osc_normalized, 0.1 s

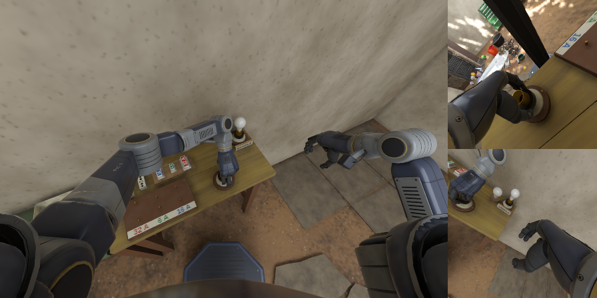R 408 -310 243, 0 0 -100, 91 42 0, 50, tips 15 14 124, 24 79 125, 6 79 126, -10 40 66, -21 39 60. L 432 -2 52, 0 0 -100, 97 23 0, 46, tips 16 -13 125, 24 -74 126, 7 -75 125, -10 -43 56, -22 -42 51. Base. Head 0 55. Camera 105 -2 738, 56 0 -83, 0 -100 0

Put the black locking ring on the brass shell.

[0.000, 0.000, 0.000, 0.000, 0.000, 0.000, -0.04, 0.000, 0.000, 0.000, 0.000, 0.000, 0.000, 0.000, 0.000, 0.000, 0.000, 0.000, 0.000, 0.000, 0.000, 0.000, -0.001, -0.003, 0.001, 0.000, 0.001, 0.085, -0.05, 0.000, 0.010, 0.000, 0.001, -0.011, 0.000, 0.000, -0.008, 0.001, 0.000, 0.000, 0.000, 0.000, 0.000, 0.000, 0.000, 0.000, 0.000, 0.000, 0.000]
